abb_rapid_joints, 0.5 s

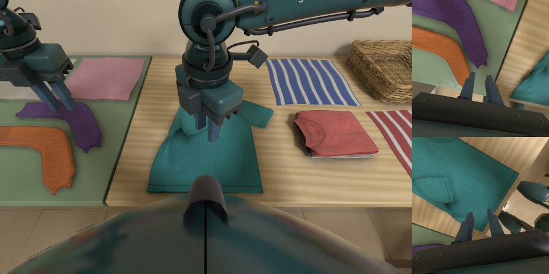R joints 113 17 -101 110 -70 79 -39, 351 -2 135, 0 0 -100, -78 -62 0, 29. L joints 123 63 -117 110 -76 88 -136, 417 308 142, -1 1 -100, 2 -100 -1, 23. Torso joints 304. Base. Head 0 52. Camera 104 0 425, 62 0 -79, 0 -100 0
T_ROB_R: MoveAbsJ [113.0,16.5,-101.0,110.1,-70.4,78.8,-39.1], vmax, fine, tool0;
T_ROB_R: g_MoveTo 29.3;
T_ROB_L: MoveAbsJ [123.1,63.1,-117.3,109.9,-75.6,88.4,-136.0], vmax, fine, tool0;
T_ROB_L: g_MoveTo 23.1;
Set_torso [304.1];
Set_base [0.0,0.0,0.0];
Set_head [-0.1,51.9];

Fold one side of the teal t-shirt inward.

T_ROB_R: MoveAbsJ [112.9,30.8,-100.5,113.4,-71.3,84.0,-68.0], vmax, fine, tool0;
T_ROB_R: g_MoveTo 29.2;
T_ROB_L: MoveAbsJ [123.1,63.1,-117.3,109.8,-75.6,88.5,-136.0], vmax, fine, tool0;
Set_base [-0.2,-0.2,0.0];
Set_head [0.0,51.9];
